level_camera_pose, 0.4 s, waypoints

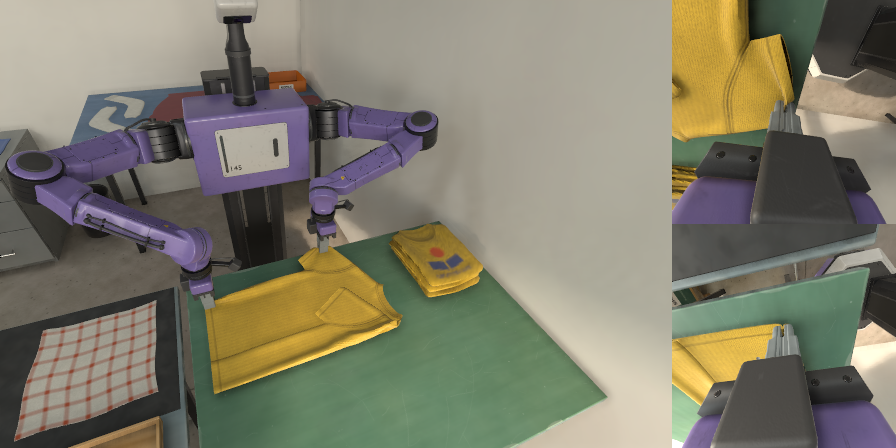R -310 764 572, 0 100 0, -36 0 93, 3. L -15 754 783, 0 100 0, -36 0 93, 3. Base. Camera 789, 2 64 77, 100 -4 0
R422691393500600500464500593003 L496689446500600500464500593003 B500500500

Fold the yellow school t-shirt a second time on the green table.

R423689391500600500464500593000 L498679440500600500464500593005
